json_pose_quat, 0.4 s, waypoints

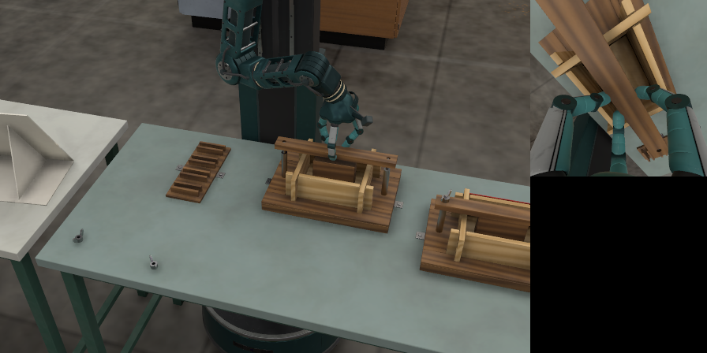R 130 218 146, 5 0 -100, 48 -88 2, 36, tips 0 -22 149, 31 18 152, -18 10 149. Base. Camera 1420 451 1133, -73 -24 -64, -29 96 -3
{"arm": {"position": [0.130, 0.218, 0.146], "rotation": [0.006, 0.968, 0.249, 0.024], "gripper": 0.036, "thumb": [0.000, -0.022, 0.149], "index": [0.031, 0.018, 0.152], "middle": [-0.018, 0.010, 0.149]}, "base": [0.000, 0.000, 0.000]}

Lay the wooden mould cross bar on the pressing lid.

{"arm": {"position": [0.130, 0.218, 0.138], "rotation": [0.005, 0.968, 0.249, 0.024], "gripper": 0.021, "thumb": [0.000, -0.013, 0.145], "index": [0.006, 0.003, 0.141], "middle": [-0.006, 0.003, 0.142]}}
